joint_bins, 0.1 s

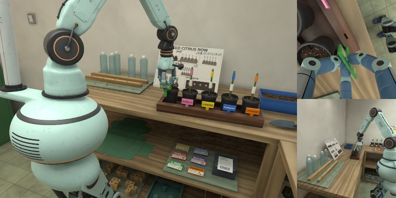R joints 38 27 115 4 32 -165, 343 -279 134, 0 -3 -100, -56 83 -2, 0, tips 0 -8 144, 9 5 144, -6 2 143. Torso joints 306. Base. Camera -596 -547 474, 86 33 -39, 36 -93 2

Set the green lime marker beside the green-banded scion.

129 132 127 128 125 127 8 128 128 128 128 128 128 128 128 128 128 128 128 128
